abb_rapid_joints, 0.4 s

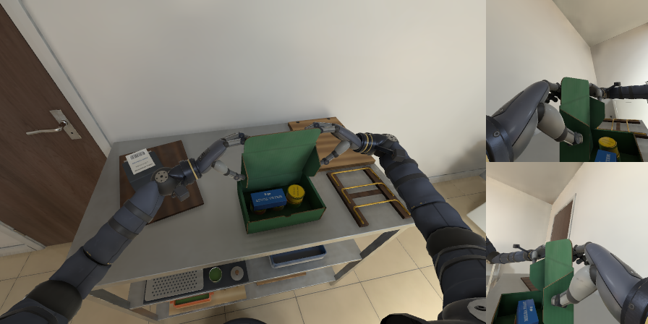R joints 30 46 -14 67 143 -85 -61, 527 -290 214, -8 89 -44, 44 43 79, 85, tips 15 -6 123, 21 95 125, 4 93 126, -12 95 121, -28 95 107. L joints 34 22 -45 96 118 -27 -48, 517 -89 214, 2 -90 -44, -48 38 -79, 85, tips 15 6 123, 21 -95 125, 4 -94 126, -12 -95 122, -28 -95 107. Torso joints 796. Base. Head -9 46. Camera 129 -13 609, 69 -11 -72, -16 -99 0
T_ROB_R: MoveAbsJ [30.2,45.7,-14.5,66.7,143.5,-85.0,-61.4], vmax, fine, tool0;
T_ROB_R: g_MoveTo 85.3;
T_ROB_R: Set_thumb [14.6,-6.3,123.3];
T_ROB_R: Set_index [20.7,94.6,125.3];
T_ROB_R: Set_middle [4.0,93.4,125.5];
T_ROB_R: Set_ring [-12.3,94.6,121.2];
T_ROB_R: Set_little [-27.8,95.0,107.0];
T_ROB_L: MoveAbsJ [33.9,22.2,-45.0,95.9,117.6,-27.4,-47.5], vmax, fine, tool0;
T_ROB_L: g_MoveTo 85.1;
T_ROB_L: Set_thumb [14.9,5.9,123.3];
T_ROB_L: Set_index [20.8,-94.7,125.2];
T_ROB_L: Set_middle [3.9,-93.7,125.5];
T_ROB_L: Set_ring [-12.3,-94.7,121.6];
T_ROB_L: Set_little [-28.1,-95.0,106.7];
Set_torso [796.4];
Set_base [0.0,0.0,0.0];
Set_head [-9.4,45.8];

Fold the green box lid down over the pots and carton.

T_ROB_R: MoveAbsJ [19.3,43.4,-3.7,73.1,143.4,-88.8,-76.7], vmax, fine, tool0;
T_ROB_R: g_MoveTo 82.2;
T_ROB_R: Set_thumb [15.1,-2.1,124.0];
T_ROB_R: Set_index [20.7,92.5,125.3];
T_ROB_R: Set_middle [4.0,93.7,125.5];
T_ROB_R: Set_ring [-12.4,94.4,121.2];
T_ROB_R: Set_little [-27.9,95.1,107.3];
T_ROB_L: MoveAbsJ [24.0,19.8,-39.7,100.7,117.8,-32.0,-69.5], vmax, fine, tool0;
T_ROB_L: g_MoveTo 70.2;
T_ROB_L: Set_thumb [14.8,-6.5,125.2];
T_ROB_L: Set_index [20.6,-90.7,126.1];
T_ROB_L: Set_middle [3.9,-92.2,125.5];
T_ROB_L: Set_ring [-12.3,-88.7,121.6];
T_ROB_L: Set_little [-27.1,-91.0,108.7];
Set_head [-9.3,45.8];
